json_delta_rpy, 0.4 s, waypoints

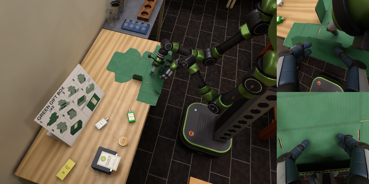R 642 -20 880, 27 -3 -96, -2 -100 3, 77, tips 0 -47 145, 12 44 146, -12 49 145. L 559 42 926, 59 37 -72, 23 -93 -28, 59, tips 0 39 145, 12 -38 147, -12 -38 146. Base. Camera 492 935 2089, 14 -51 -85, -95 -30 3

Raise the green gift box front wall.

{"right": {"position": {"x": -1.4, "y": -1.3, "z": -16.3}, "rotation": {"roll": -1.6, "pitch": 1.0, "yaw": -0.4}, "grip": 0.58, "thumb": {"thumb_x": 0.0, "thumb_y": 1.9, "thumb_z": 0.7}, "index": {"index_x": 0.0, "index_y": 0.4, "index_z": 0.0}, "middle": {"middle_x": 0.0, "middle_y": -4.4, "middle_z": 1.2}}, "left": {"position": {"x": 9.3, "y": 1.2, "z": -4.3}, "rotation": {"roll": 1.1, "pitch": 1.2, "yaw": -0.7}, "grip": 0.50, "thumb": {"thumb_x": 0.0, "thumb_y": 3.4, "thumb_z": 0.7}, "index": {"index_x": 0.0, "index_y": -0.3, "index_z": 0.0}, "middle": {"middle_x": 0.0, "middle_y": -0.3, "middle_z": 0.0}}}
